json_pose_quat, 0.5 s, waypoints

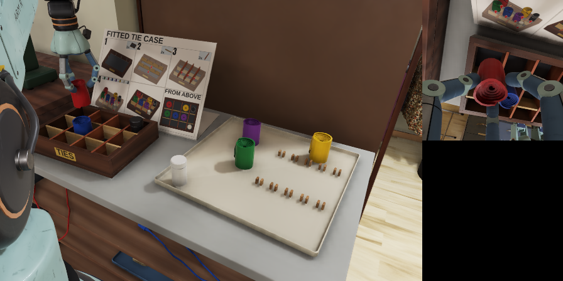R 495 476 144, -1 0 -100, -20 -98 0, 40, tips 0 -27 146, 24 14 146, -25 14 147. Base. Camera -65 -249 488, 75 40 -53, 48 -88 1
{"arm": {"position": [0.495, 0.476, 0.144], "rotation": [0.002, 0.995, -0.100, -0.003], "gripper": 0.040, "thumb": [0.000, -0.027, 0.146], "index": [0.024, 0.014, 0.146], "middle": [-0.025, 0.014, 0.147]}, "base": [0.000, 0.000, 0.000]}

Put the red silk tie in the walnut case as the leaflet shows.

{"arm": {"position": [0.494, 0.487, 0.128], "rotation": [0.000, 0.991, -0.133, -0.002], "gripper": 0.038, "index": [0.023, 0.014, 0.147], "middle": [-0.024, 0.014, 0.147]}}
